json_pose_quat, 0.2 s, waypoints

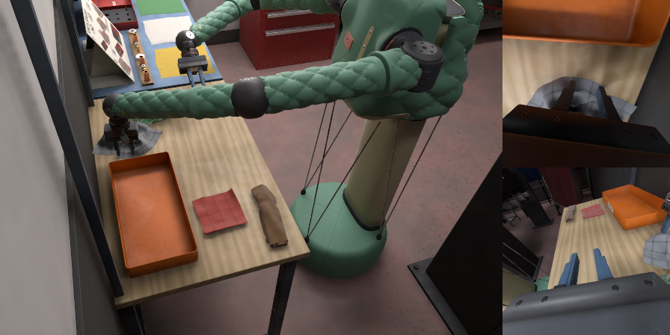R 679 -207 1006, 0 93 -38, 100 0 0, 28. L 992 -48 877, 0 0 -100, 99 -15 0, 40. Base. Camera 967 1176 2011, -25 -65 -72, -95 31 5
{"right": {"position": [0.679, -0.207, 1.006], "rotation": [0.395, -0.586, -0.589, -0.393], "gripper": 0.028}, "left": {"position": [0.992, -0.048, 0.877], "rotation": [0.002, 0.759, 0.652, 0.001], "gripper": 0.040}, "base": [0.000, 0.000, 0.000]}

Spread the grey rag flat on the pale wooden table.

{"right": {"position": [0.679, -0.207, 1.005]}, "left": {"position": [0.991, -0.048, 0.874], "rotation": [0.002, 0.775, 0.632, 0.001]}}
